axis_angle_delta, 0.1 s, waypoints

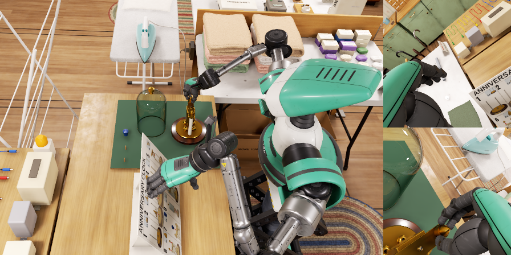R 340 -434 186, -1 -1 -100, 51 -86 0, 16, tips 15 31 125, 24 61 126, 6 61 125, -10 40 66, -22 39 59. L 436 240 492, 0 0 -100, -100 0 0, 96, tips 15 12 123, 21 -106 124, 4 -106 125, -13 -107 122, -28 -104 102. Base. Camera 473 801 1336, -8 -67 -73, -100 4 7

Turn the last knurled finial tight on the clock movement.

right position: 0.0 0.1 -0.1; rotation: 0.03 -0.02 -1.00 6.0; gripper: 0.0; thumb: 0.1 0.4 -0.1; index: 0.0 -0.2 0.0; middle: 0.1 -0.1 0.0; ring: 0.0 0.0 0.0; little: 0.1 0.0 -0.1
left position: 0.1 0.0 0.0; rotation: 0.57 0.81 0.14 0.2
base: 0.0 0.0 0.0
